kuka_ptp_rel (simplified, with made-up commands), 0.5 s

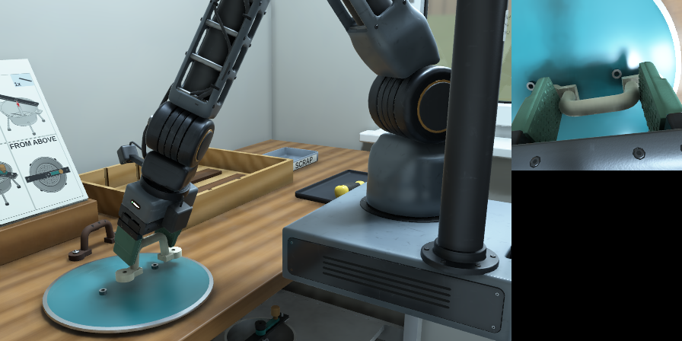R joints -54 28 125 -60 22 109, 354 295 68, 42 1 -91, 1 -100 -1, 71. Torso joints 519. Base. Camera -207 797 368, 56 -79 -25, -81 -58 -1

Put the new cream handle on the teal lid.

PTP_REL {A1 -1.11, A2 4.50, A3 -6.96, A4 7.11, A5 2.57, A6 -6.36}
GRIP(61.5)
